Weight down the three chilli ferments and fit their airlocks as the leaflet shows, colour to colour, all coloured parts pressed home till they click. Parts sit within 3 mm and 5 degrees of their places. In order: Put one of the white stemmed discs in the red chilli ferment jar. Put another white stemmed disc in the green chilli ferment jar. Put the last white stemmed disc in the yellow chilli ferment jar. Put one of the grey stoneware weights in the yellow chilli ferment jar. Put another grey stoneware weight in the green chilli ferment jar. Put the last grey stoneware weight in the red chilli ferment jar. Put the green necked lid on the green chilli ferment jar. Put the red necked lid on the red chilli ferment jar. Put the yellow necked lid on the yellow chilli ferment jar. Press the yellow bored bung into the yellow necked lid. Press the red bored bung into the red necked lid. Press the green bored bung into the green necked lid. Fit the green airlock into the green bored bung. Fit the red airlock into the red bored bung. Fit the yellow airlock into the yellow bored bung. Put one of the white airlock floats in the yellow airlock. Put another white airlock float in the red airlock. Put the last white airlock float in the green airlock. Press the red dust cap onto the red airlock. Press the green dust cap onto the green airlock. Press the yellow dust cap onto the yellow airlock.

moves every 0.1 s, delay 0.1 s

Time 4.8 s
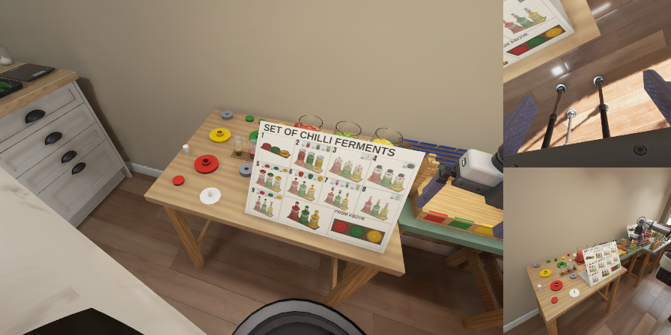C547 R593592302499600500586500448110e589555214

hold
R500497500
R500490500e500491500
R500482500e500482500
R500477500e500477500
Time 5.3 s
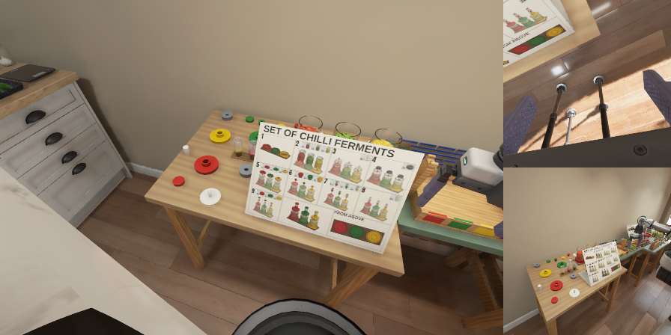C547 R593591302499600500586500448110e588556214

R500477500e500478500
R500481500e500480500
R500490500e500488499
hold
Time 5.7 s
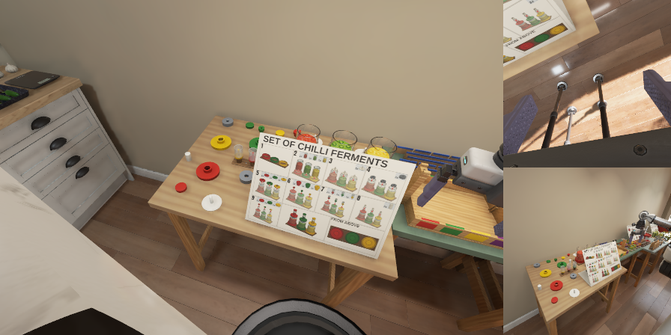C547 R593592302499600500586500448110e589555215

hold
hold
hold
B501501500
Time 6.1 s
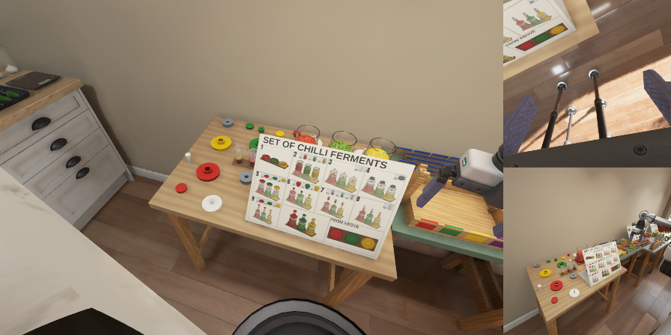C547 R593592302499600500586500448110e589555214

B507503500
B518508500
B530513500
B540518500
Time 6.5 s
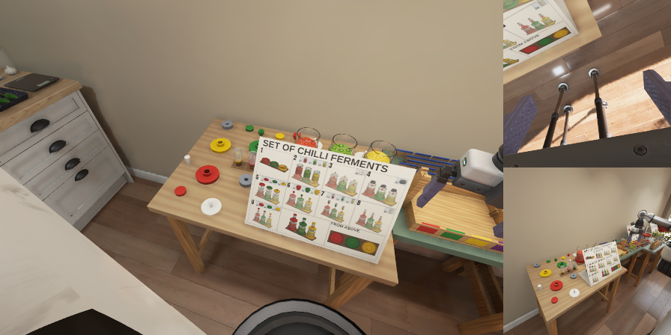C547 R593592302499600500586501448110e588555213

B548522500
B554526499
B559527499
B561528500
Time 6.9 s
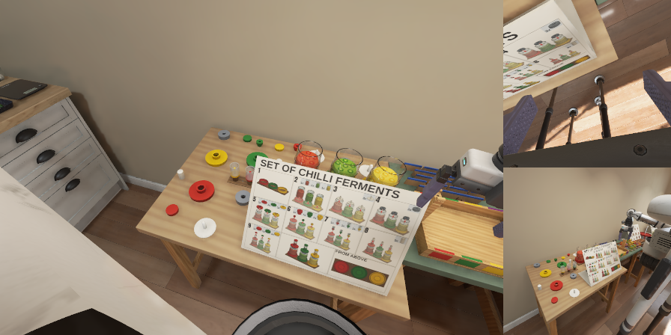C547 R593592302499600500586501448110e588555211

B560528500
B557527500
B553524500
B547521500
